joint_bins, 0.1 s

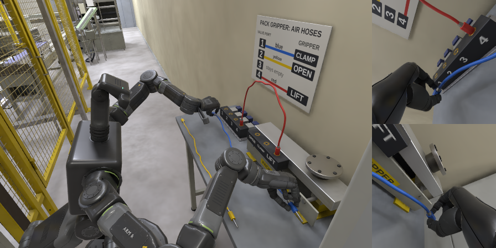R joints 118 62 -87 108 -143 85 -133, 629 -396 945, 28 -49 -83, 92 -13 38, 2, tips 15 35 124, 16 59 125, 6 45 62, -10 43 56, -22 42 51. L joints 133 35 -108 108 46 -94 74, 630 218 929, 28 49 -83, -91 -12 -39, 2, tips 15 -35 125, 15 -59 126, 7 -44 63, -10 -41 57, -22 -41 51. Torso joints 115. Base. Camera 265 -716 1498, 19 83 -53, 96 -26 -7

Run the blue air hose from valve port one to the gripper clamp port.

127 128 131 131 123 129 142 0 128 128 128 128 128 128 128 128 128 128 128 128 128 128 128 127 131 130 132 120 127 140 0 128 128 128 128 128 128 128 128 128 128 128 128 128 128 128 128 128 128 128
